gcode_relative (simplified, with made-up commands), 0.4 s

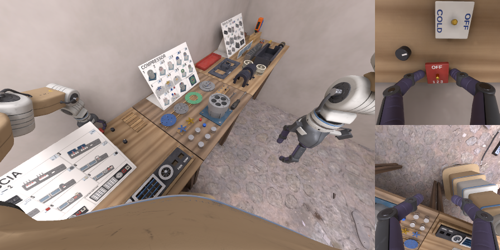R 297 -301 251, 0 0 -100, -98 21 0, 50, tips 0 -34 146, 0 33 146. L 444 556 28, 8 13 -99, -85 53 0, 45, tips 0 31 146, 0 -31 147. Base. Camera 90 6 646, 58 4 -81, 8 -100 0

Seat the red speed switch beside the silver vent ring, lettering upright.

T1 G91 G1 X0.0 Y0.0 Z0.0 A0.0 B0.0 C0.0 S50.6
T2 G91 G1 X0.0 Y0.0 Z0.0 A0.0 B0.0 C0.0 S22.1
T2 M100 (thumb) 0.0 -6.0 -0.8
T2 M100 (index) 0.0 6.9 -1.3
